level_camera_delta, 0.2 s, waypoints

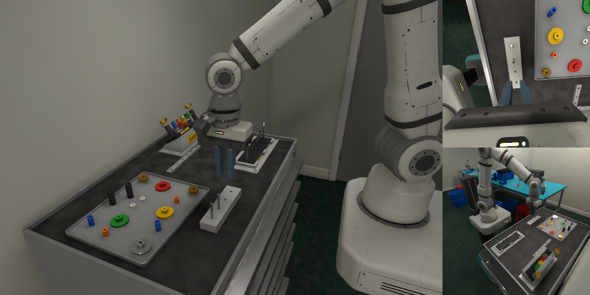R 1 361 588, 0 100 0, -91 0 42, 15. Base. Camera 457, -1 46 89, 100 2 0

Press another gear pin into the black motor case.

R484514458499500500500 B501500500
